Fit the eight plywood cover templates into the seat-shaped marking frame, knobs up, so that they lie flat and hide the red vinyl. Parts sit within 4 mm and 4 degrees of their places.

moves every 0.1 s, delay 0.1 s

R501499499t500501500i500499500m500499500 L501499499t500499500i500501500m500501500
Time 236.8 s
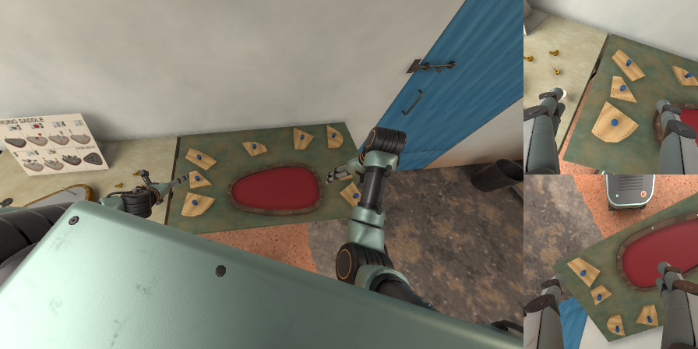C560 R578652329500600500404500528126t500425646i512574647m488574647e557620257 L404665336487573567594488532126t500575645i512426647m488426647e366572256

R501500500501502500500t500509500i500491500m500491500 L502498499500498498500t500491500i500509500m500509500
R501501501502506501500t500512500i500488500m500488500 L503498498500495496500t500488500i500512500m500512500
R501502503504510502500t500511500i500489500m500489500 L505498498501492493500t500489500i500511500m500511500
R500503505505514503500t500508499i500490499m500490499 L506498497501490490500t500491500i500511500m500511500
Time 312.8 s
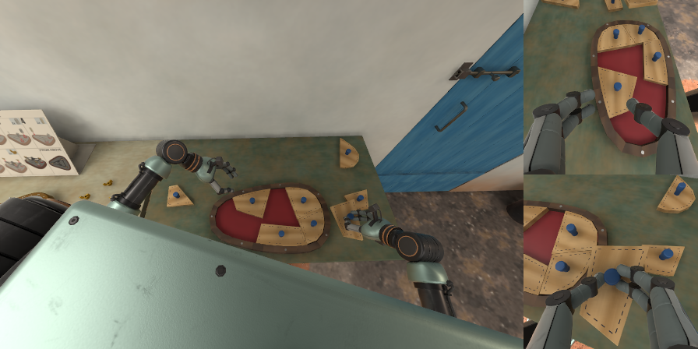C560 R579667302476579557592500538013t500485645i512516647m488514646e581618190 L470654332563578499498500400044t500531646i512470646m488470646e393615263

Rt500516493i500485494 B484573499
B484574500
B485573499
B485572499
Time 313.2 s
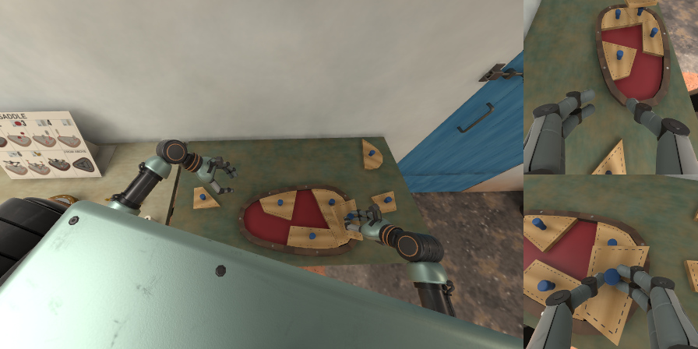C560 R579667302476579557592500538013t500485645i512516646m488514646e584618190 L470654332563578499498500400044t500531646i512470646m488470646e397615262

B486569499
B486566500
B488559499
B488555499
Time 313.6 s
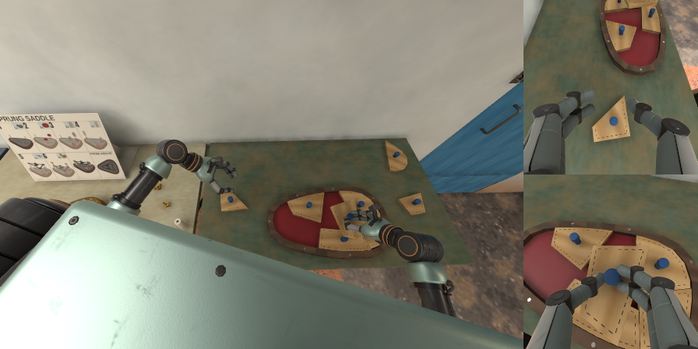C560 R580667302477579557592500538013t500485645i512516646m488514646e585618190 L470654332563577498498500400044t500531646i512470646m488470646e398615262

B490547499
B491541500
B494533500
B495524500
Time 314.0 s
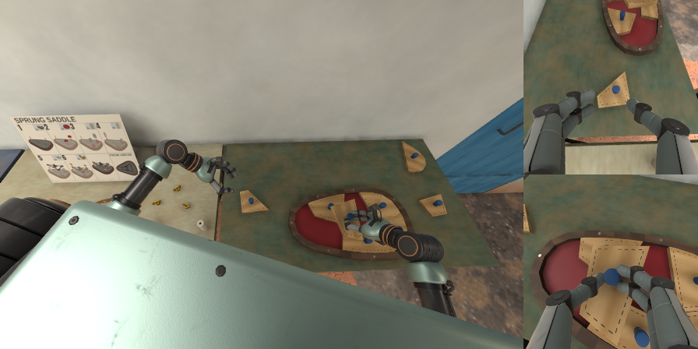C560 R580667302477579557592500538013t500485645i512516646m488514646e584618191 L470654332563578499498500400044t500531646i512470646m488470646e396615263

B497516500
hold
hold
hold
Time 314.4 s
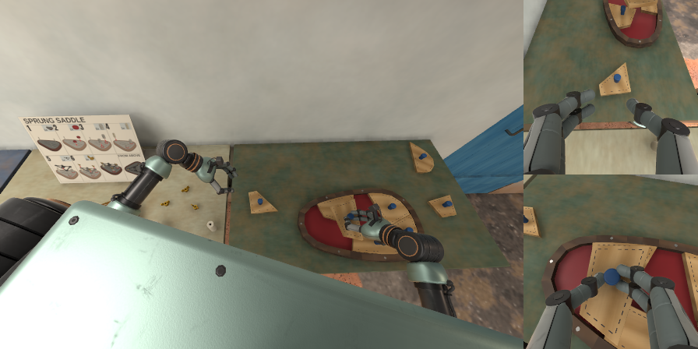C560 R580667302477579557592500538013t500485645i512516646m488514646e586618190 L471654332563577499498500400044t500531646i512470646m488470646e398615262

R504500499500504500500 B500501500
R504499499500508500500
R505498499500513500500
R506499500501516500500
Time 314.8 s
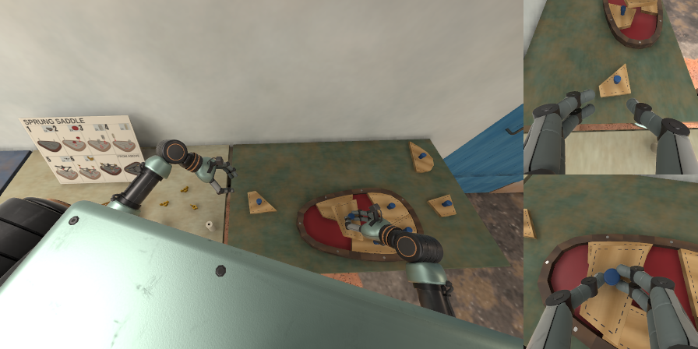C560 R580667303479579558594500533013t500485645i512516646m488514646e583618190 L470654332563578499498500400044t500531646i512470646m488470646e396615262

R510500500501518500500
R512501499500519500500
R512501499500520500500
R511501500500520500500
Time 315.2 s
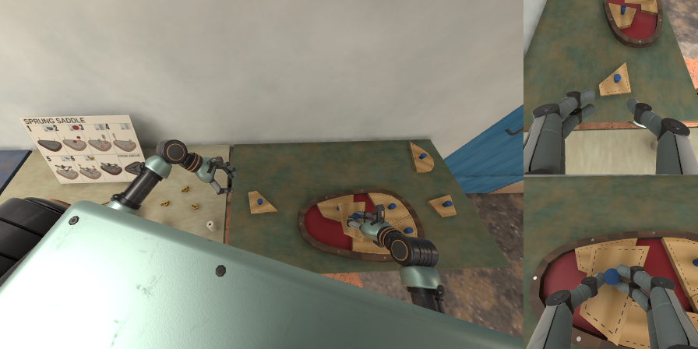C560 R585667303494579561600500509013t500485645i512516646m488514646e579619188 L470654332563578499498500400044t500531646i512470646m488470646e397615262

R510500500500520500500
R510500500500520500500
R511501500501520500500
R511502500501520500500
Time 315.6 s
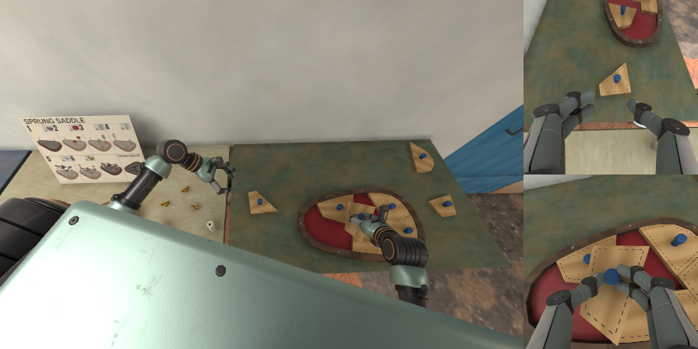C560 R590668303511579560598501481013t500485645i512516646m488514646e570622189 L470654332563578499498500400044t500531646i512470646m488470646e397615262

R511502500500520500500
R511501501500520500500
R511501501500520500500t500515493i500484493m500490496
R511502501500520500500
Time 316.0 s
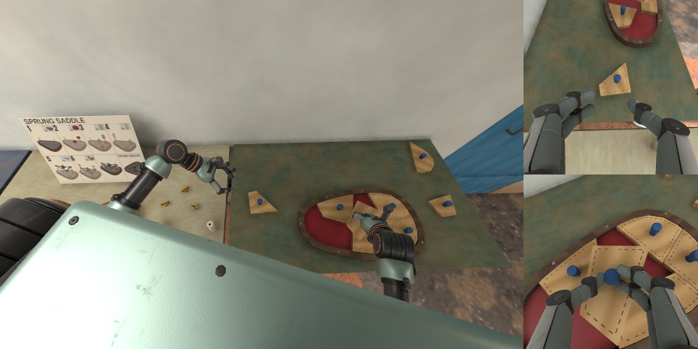C560 R595669304528579555589501454013t500485645i512516646m488514646e561625194 L470654332563578499498500400044t500531646i512470646m488470646e397615262

R512503500500520500500
R512503501501520500500
R512504500500520499500
R511504501500520499500
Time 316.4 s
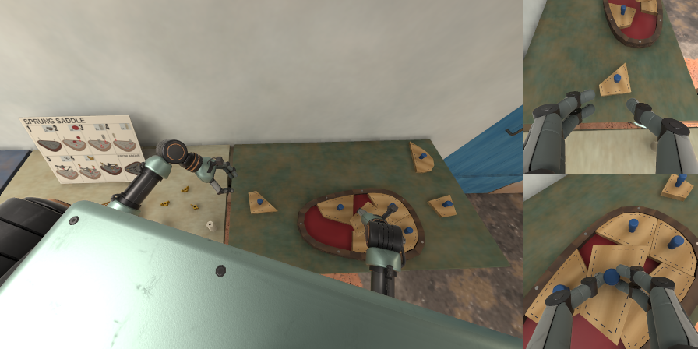C560 R600670304542579546572502431013t500484645i512515646m488514646e555627200 L470654332563578499498500400044t500531646i512470646m488470646e397615262

R511505501500520500500
R511506501501519500500
R511507500500517500500
R509508500500514500500
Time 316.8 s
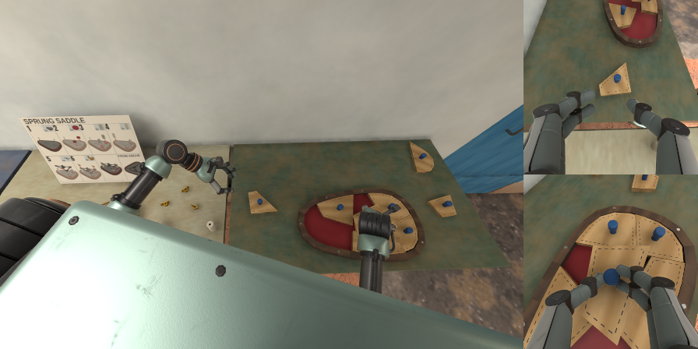C560 R605673304553578532550502413013t500484645i512515646m488513646e551629209 L470654332563578499498500400044t500531646i512470646m488470646e397615262

R506508500500510500500
R503508499500506500500
R501504499
hold
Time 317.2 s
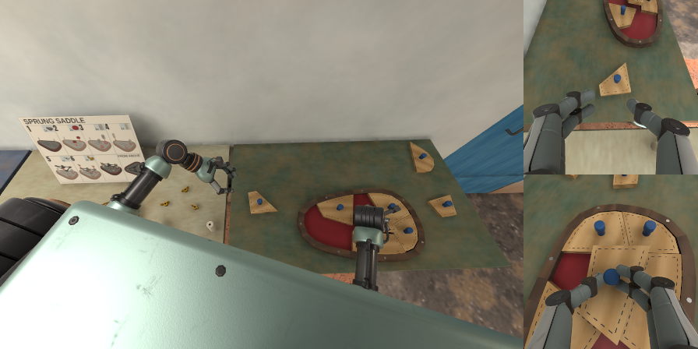C560 R608676304557578524536502407013t500484645i512515646m488513646e551629214 L470654332563578499498500400044t500531646i512470646m488470646e397615262

hold
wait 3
R500502499501500501500
R499504499502500501500
R499505498
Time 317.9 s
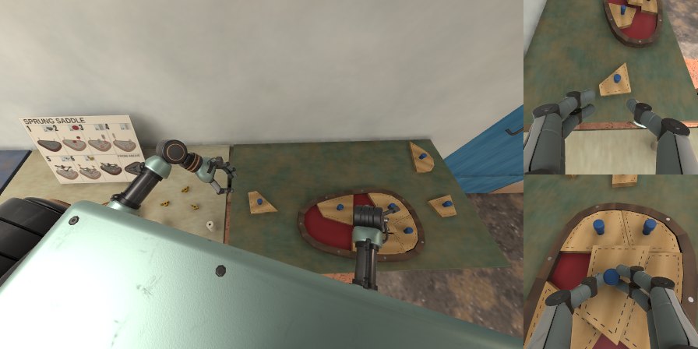C560 R608677304557578524536502407013t500484645i512515646m488513646e551629214 L470654332563578498498500400044t500531646i512470646m488470646e397615262

R499505498
R500506499
R500507500
R501506500
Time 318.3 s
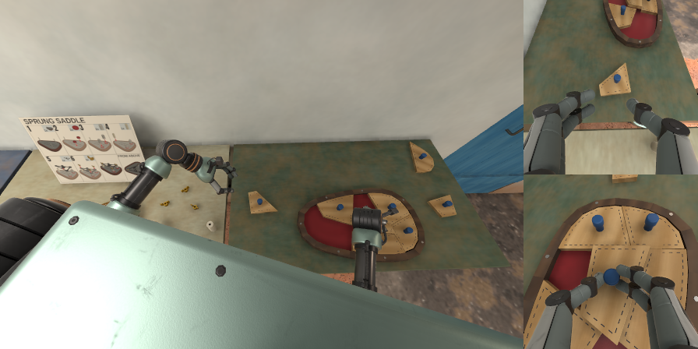C560 R607680304557578525536504407013t500484645i512515646m488513646e551629214 L470654332563578499498500400044t500531646i512470646m488470646e397615262

R500505499
R500504499
R500503499500500501500
hold
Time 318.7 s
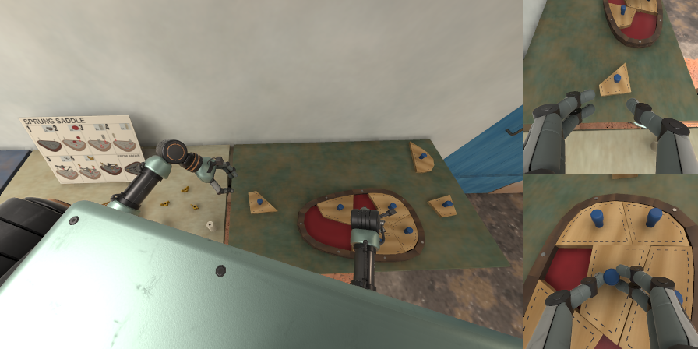C560 R607682304557578525536504407013t500484645i512515646m488513646e551629214 L470654332563578499498500400044t500531646i512470646m488470646e397615262

hold
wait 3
R500500498
hold
hold
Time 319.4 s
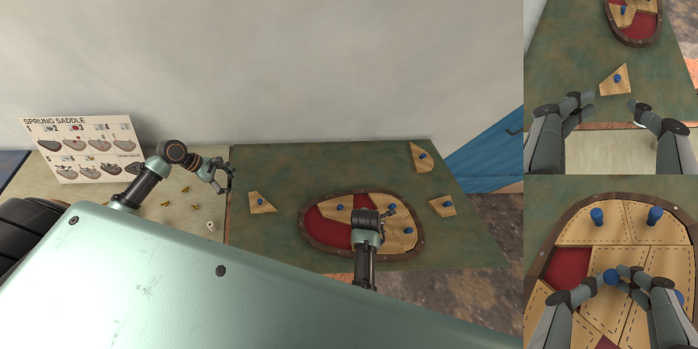C560 R607683304556579525536504407013t500484645i512515646m488513646e552629214 L470654332563578499498500400044t500531646i512470646m488470646e397615262

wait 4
R500501499t500508497i500492497m500496499
Rt500500501i500499500m500499500
Rt500499500i500501500m500502500
R500500499t500497500i500503500m500503500
Rt500497499i500504500m500504500
Rt500492499i500508500m500509500
Rt500488500i500512500m500516501
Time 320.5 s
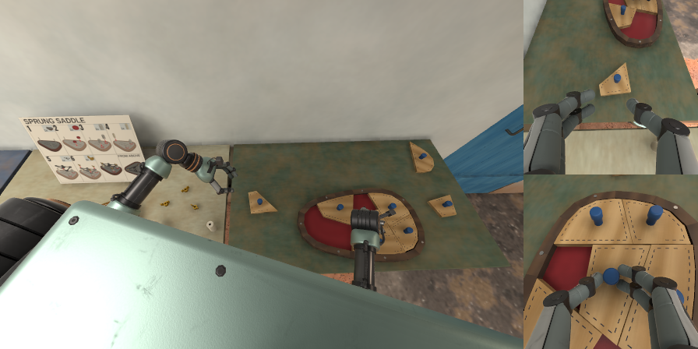C560 R607683304556579525536504407019t500481646i512518646m488515646e552629214 L470654332563578498498500400044t500531646i512470646m488470646e397615262

Ri500510500m500518501
Rm500516500
Rm500512500
R501495499m500509500 L503501498
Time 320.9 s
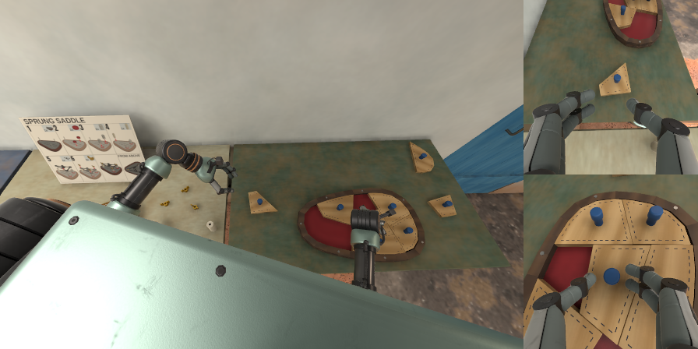C560 R607683304556579525536504407043t500470645i512529646m488530646e552629214 L470654332563578499498500400044t500531646i512470646m488470646e397615262

R501483499m500505501 L510506496500500501500
R498472500500498500500m500498501 L519513493
R491469504500493499500m500493500 L526518491500500502500
R486470508500488499500m500492500 L529522489500500502500
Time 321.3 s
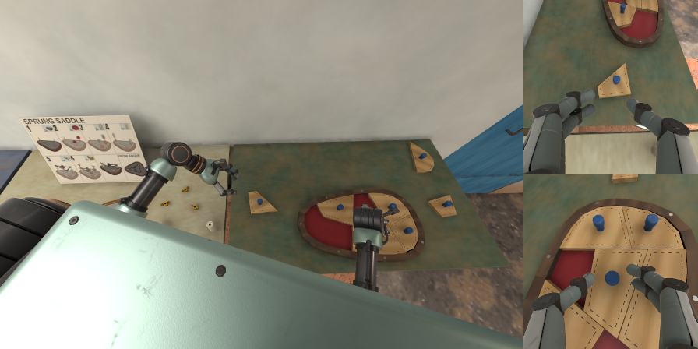C560 R607677304556579525537504407048t500469646i512530646m488538646e551629213 L474657331563578498498500400044t500531646i512470646m488470646e403619260

R484475513500484499500 L530524489500499502500
R484479515500482499500 L529526490500499502500
R483482517500481499500 L526525492500500502500
R484485517500481499500 L521522494501500502500
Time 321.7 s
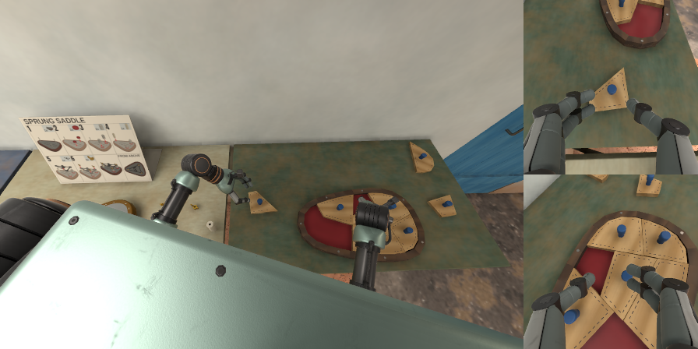C560 R601666310551578536555503417044t500469646i512530646m488530646e546629214 L486667327561580499498500400044t500531646i512470646m488470646e423627253

R485486517500481499500 L514517495
R485486517500481500500 L508512497
R485487517500481500500 L502505498
R486488518500481499500
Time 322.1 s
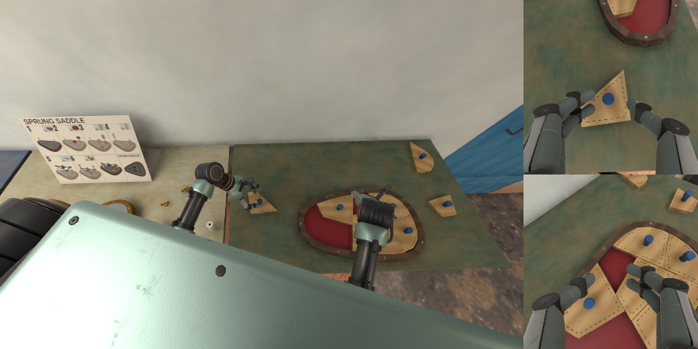C560 R594661317540578548575502434044t500469646i512530646m488530646e544628215 L492675325559581499498500400044t500531646i512470646m488470646e433629250

R486488518500481499500
R487489516500482499500
R488490515500483499500
R490493512500486500500
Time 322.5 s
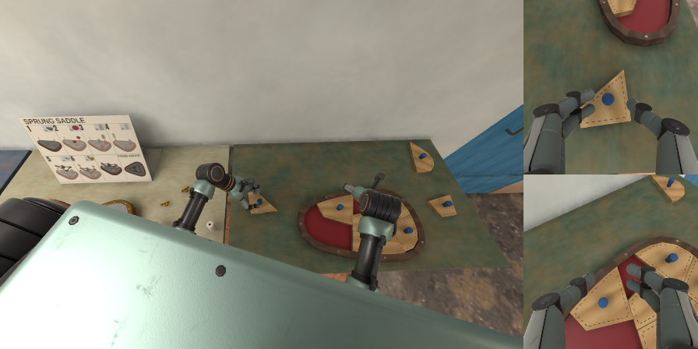C560 R588656325527578557590500457044t500469646i512530646m488530646e547629219 L492675325559581499498500400044t500531646i512470646m488470646e434629250

R493494509500490500500
R496496504500494500500
hold
R499499500
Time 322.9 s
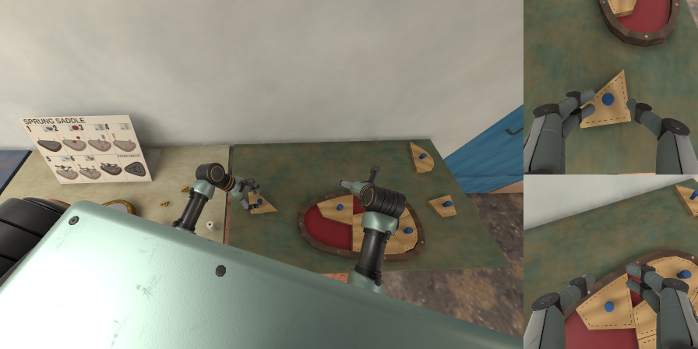C560 R584654329519578560596499471044t500469646i512530646m488530646e549629221 L492675325559581499498500400044t500531646i512470646m488470646e434629249

hold
hold
R500499499
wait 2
L503508500t500495500i500505500m500505500
L505516501499500501500
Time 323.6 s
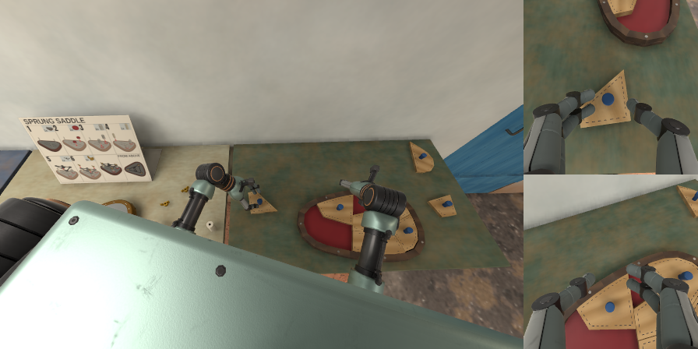C560 R584654330518578560596500471044t500469646i512530646m488530646e549629222 L492675325559581499498500400044t500531646i512470646m488470646e434629250

L506520500t500495500
L506518500t500495500i500505500m500504500
L505513499t500495500i500504500m500504500
L503508499t500495500i500504500m500504500
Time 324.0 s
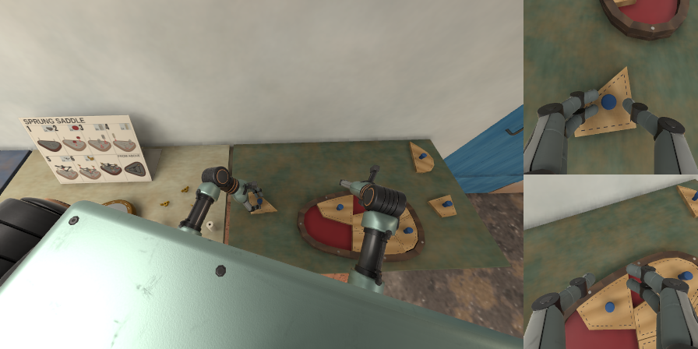C560 R584654329518578560596500471044t500469646i512530646m488530646e549629221 L495683326559581498498499400032t500525646i512476646m488476646e437629250

L501504499t500495500i500504500m500504500
L500501499t500495500i500504500m500504500
Lt500495500i500504500m500504500
Lt500495500i500504500m500504500
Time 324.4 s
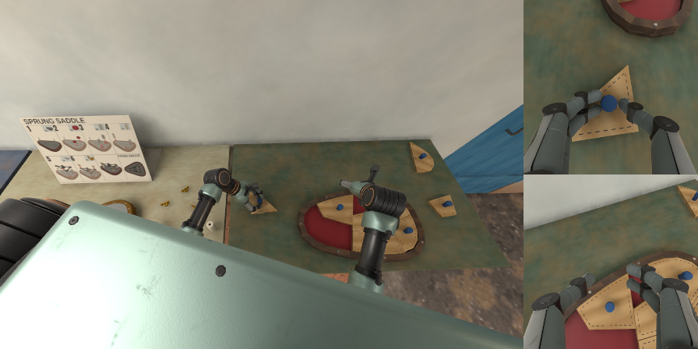C560 R584654329518578560596500471044t500469646i512530646m488530646e549629221 L495685326558581499498499400021t500519646i512481646m488480646e439629251

Lt500495500i500504500m500504500
Lt500499500i500505500m500504500
Lt500497498i500502499m500502499
Lt500490496i500507498m500506498
Lt500483493i500510496m500510496
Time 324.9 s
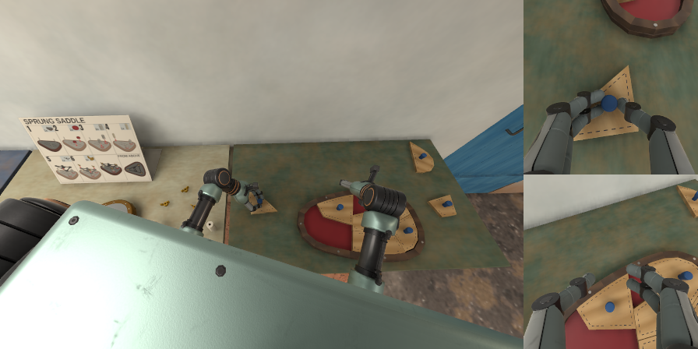C560 R584654329518578560596500471044t500469646i512530646m488530646e549629221 L495685326558581499498499400015t500516645i512483646m488483646e439629250

Lt500482492i500512495m500512495
Li500513495m500513495
hold
L500498500500499500500t500484493i500513495
L499491502500496500500
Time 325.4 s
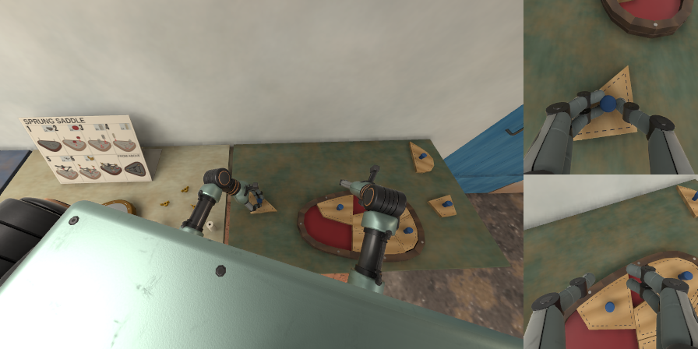C560 R584654329518578560596500471044t500469646i512530646m488530646e549629221 L495685326558581499498499400013t500514645i512484646m488484646e439629250

L498482506500493499500
L497476510500490500500
L497474513500487500500
L497473514501484500500
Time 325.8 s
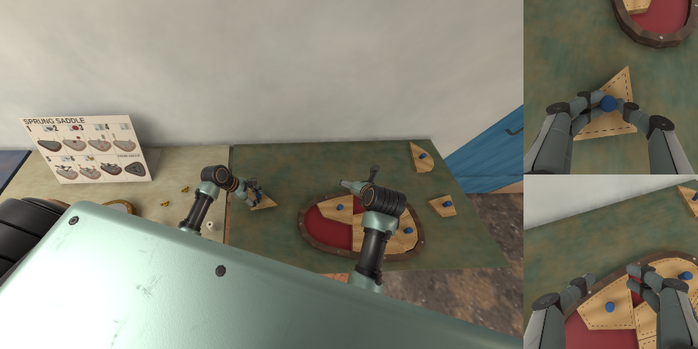C560 R584654329518578560596500471044t500469646i512530646m488530646e549629221 L494678329558581505510499400013t500514645i512484646m488484646e437629250

L497474514501484500500
L498478513500486500500
L498482511500489500500
L499489506500494500500
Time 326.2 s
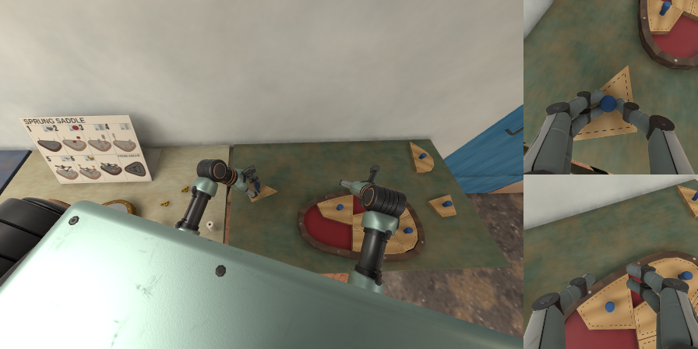C560 R584654330518578560596500471044t500469646i512530646m488530646e549629222 L493668335556581517531499405013t500514645i512484646m488484646e437629249

hold
hold
hold
B500498500
B500494501
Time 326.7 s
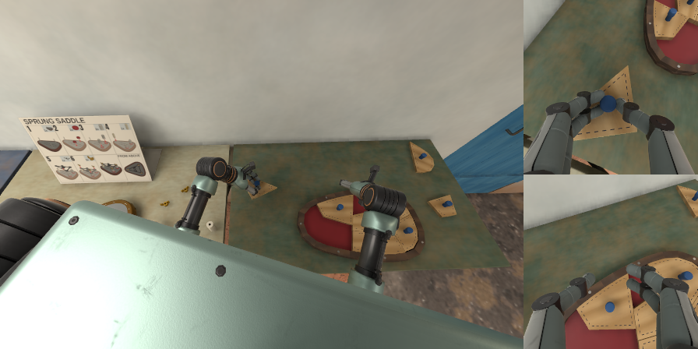C560 R584654329518578560596500471044t500469646i512530646m488530646e549629221 L493667336555581519534499406013t500514645i512484646m488484646e438629250

B500487503
B500480505
B500473507
B500467509
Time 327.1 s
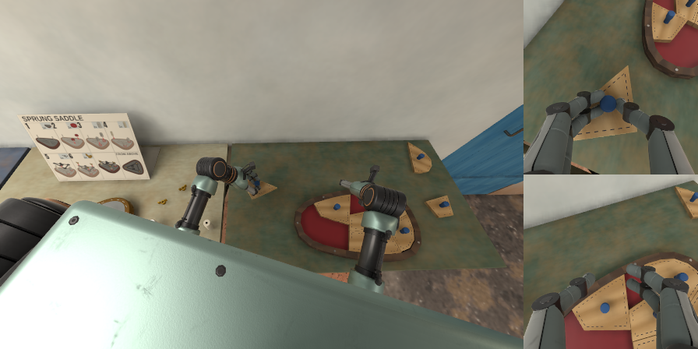C560 R585654329519578560596499471044t500469646i512530646m488530646e549629221 L494667336555581519534499406013t500514645i512484646m488484646e437629250

B500461510
B501455512
B501450513
B501444515
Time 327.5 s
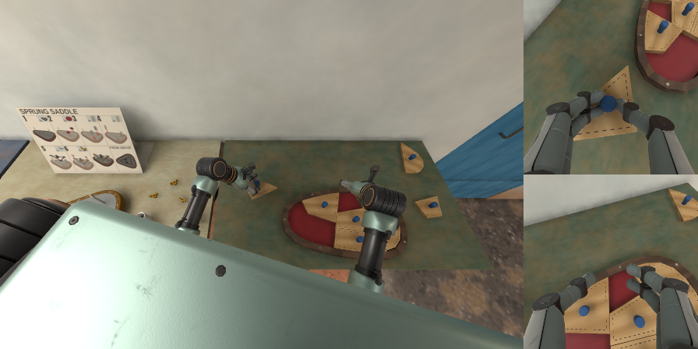C560 R585654329519578560596499471044t500469646i512530646m488530646e550629221 L494667336555581519534499406013t500514645i512484646m488484646e438629250

B501440515
B501435517
B501431518
B501429519
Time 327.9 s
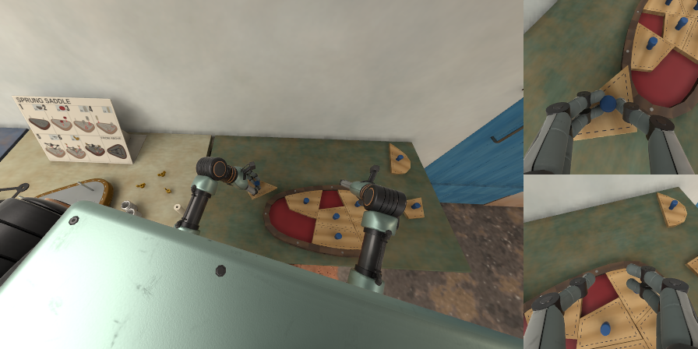C560 R584654329518578560596499471044t500469646i512530646m488530646e550629221 L493667336555581519534499406013t500514645i512484646m488484646e438629249

B501427519
B501426519
B501422520
B502422520
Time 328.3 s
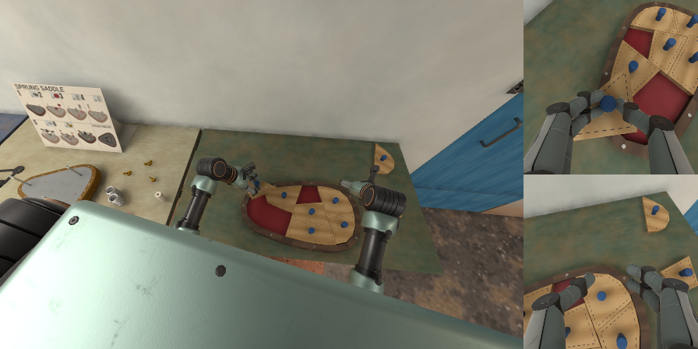C560 R584654329518578560596499471044t500469646i512530646m488530646e546629222 L493667336555581519534499406013t500514645i512484646m488484646e434629251

B502422520
B502422520
B501425520
B501428519
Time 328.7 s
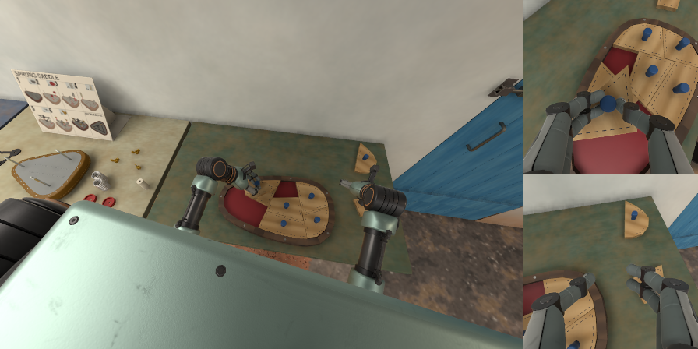C560 R584654330518578560596500471044t500469646i512530646m488530646e545629222 L493667337555581519534499406013t500514645i512484646m488484646e434629251

B501430518
B501433517
B501437517
B501440516
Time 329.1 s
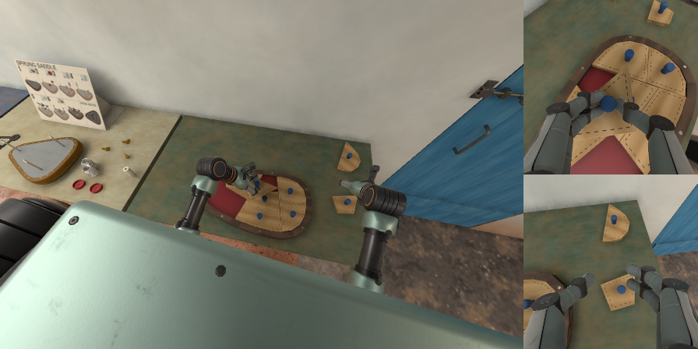C560 R584654330518578560596500471044t500469646i512530646m488530646e546629222 L493667336555581519534500406013t500514645i512484646m488484646e434629251

B501445514
B501450513
B500456511
B500461510
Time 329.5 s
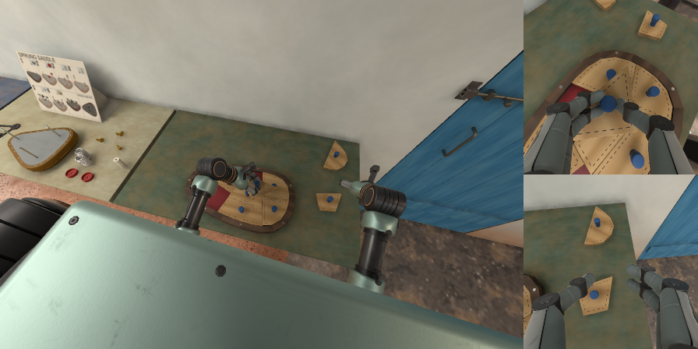C560 R584654330518578560596500471044t500469646i512530646m488530646e546629222 L493666337555581519534500406013t500514645i512484646m488484646e434629251

B500468508
B500474507
B500481505
B500488503
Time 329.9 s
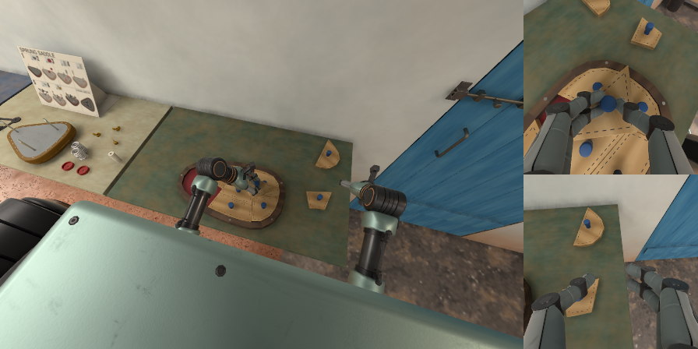C560 R584654330518578560596500471044t500469646i512530646m488530646e547629222 L493666336555581519534500406013t500514645i512484646m488484646e436629250

hold
hold
hold
L495499499500496500500 B500500500
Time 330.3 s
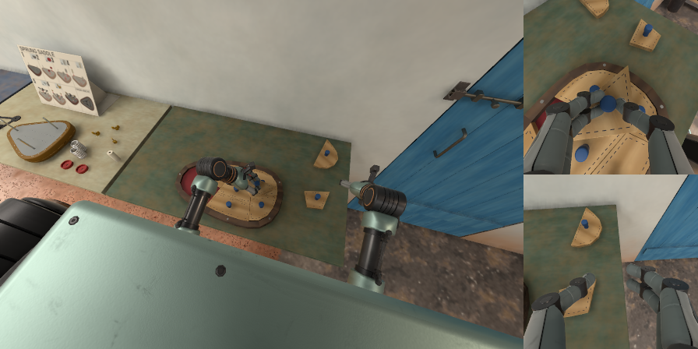C560 R584654329518578560596500471044t500469646i512530646m488530646e549629221 L493667336555581519534500406013t500514645i512484646m488484646e437629250

L492498499500491500500
L489497499500487500500t500485494i500514495
L485497499500484500500
L483497500500482500500
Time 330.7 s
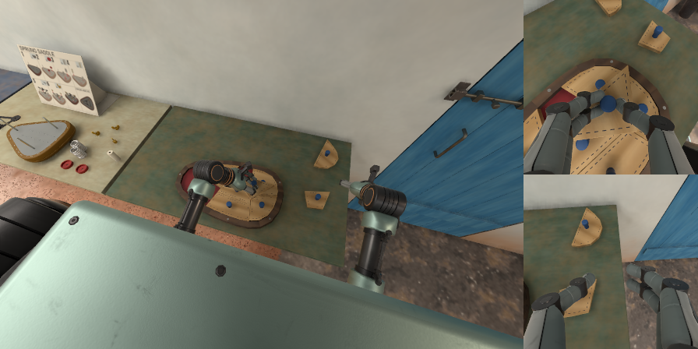C560 R584654329518578560596500471044t500469646i512530646m488530646e549629221 L489666337552581526546499411013t500514645i512484646m488484646e435629247

L481497500500480500500
L481497500500479500500
L481498500500479500500
L482498500500480500500
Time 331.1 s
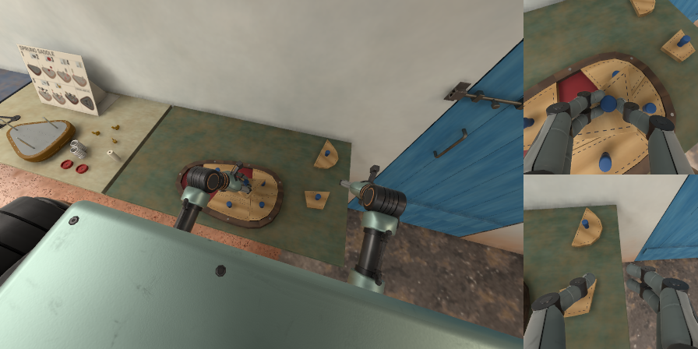C560 R584654329518578560596500471044t500469646i512530646m488530646e549629221 L482665337543581540569499428013t500514645i512484646m488484646e432628240

L481498500500480500500
L482498500500480500500
L481498500500479501500
L482498500500479501500
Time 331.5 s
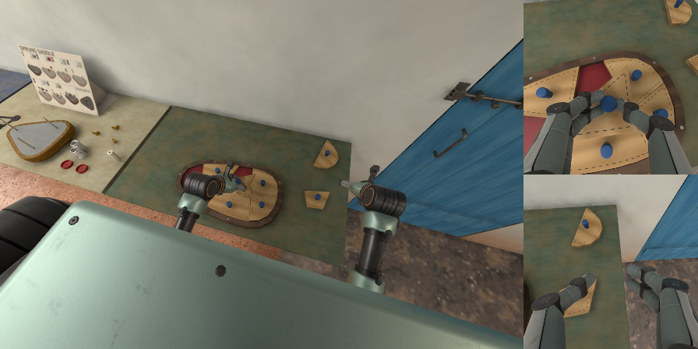C560 R584654330518578560596500471044t500469646i512530646m488530646e549629222 L473665338528581551589499454013t500514645i512484646m488484646e432626233

L482498500500480500500
L482499501500479500500
L481499501500480500500
L481500500500479500500
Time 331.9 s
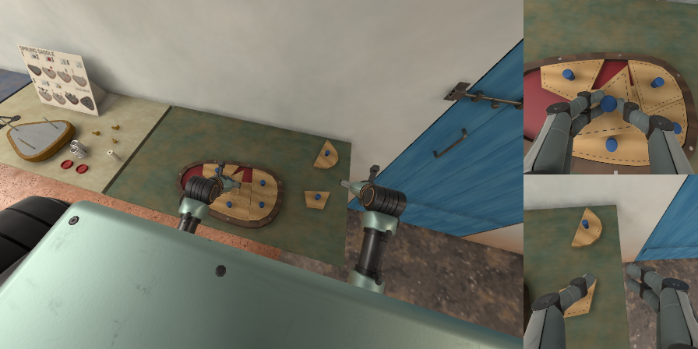C560 R584654330518578560596500471044t500469646i512530646m488530646e549629222 L466665339514582556597498478013t500514645i512484646m488484646e434626231

L482500500500480500500
L483500501500480501500
L481500501500479501500
L482501501500479500500
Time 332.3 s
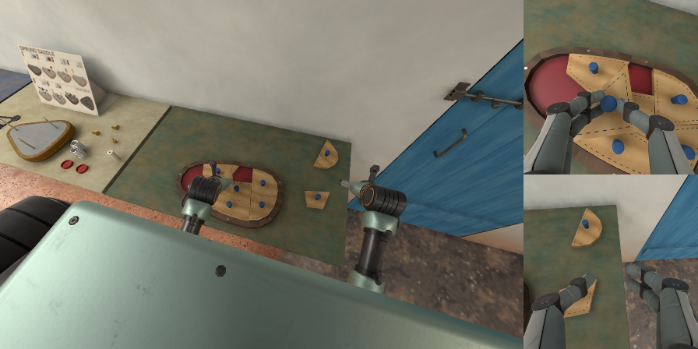C560 R584654330518578560596500471044t500469646i512530646m488530646e549629222 L457665340495582557599499510013t500514645i512484646m488484646e439626230

L481502501500480500500
L481502501500480500500
L481503501500479500500
L482504501500479500500
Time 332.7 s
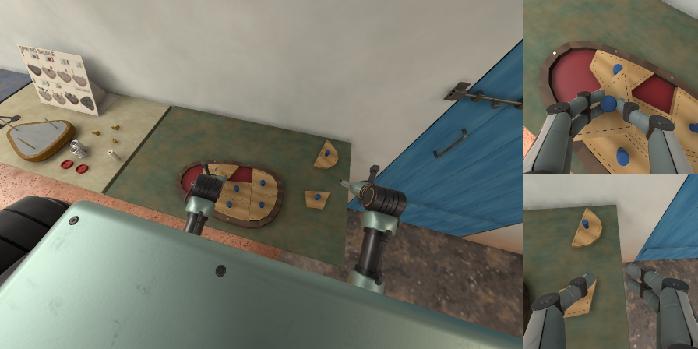C560 R584654330518578560596500471044t500469646i512530646m488530646e549629222 L450666340481582554594498535013t500514645i512484646m488484646e440626232

L482505501500480501500
L481507502500480501500
L482510502500480500500
L484513502500482500500
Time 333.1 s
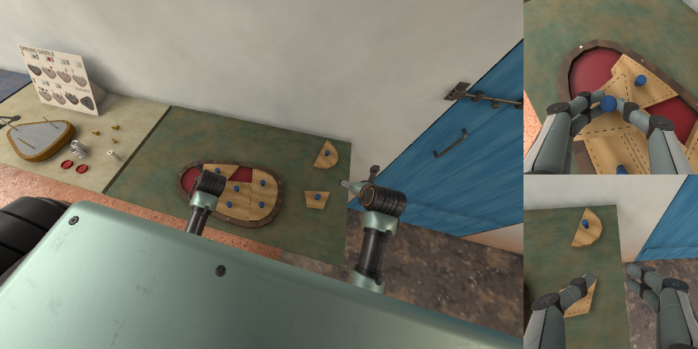C560 R584654330518578560596500471044t500469646i512530646m488530646e549629222 L442669341466582547580499560013t500514645i512484646m488484646e440628237

L487514501500486500500
L492514500500491500500
L496513499500495500500
L498508499
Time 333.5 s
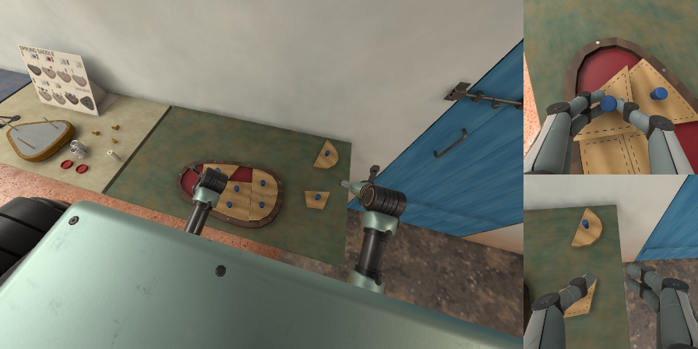C560 R584654329518578560596500471044t500469646i512530646m488530646e549629221 L437675342458582540568499574013t500514645i512484646m488484646e439628242

hold
L500499499
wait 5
L503501498501500499500
L505503498502501498500
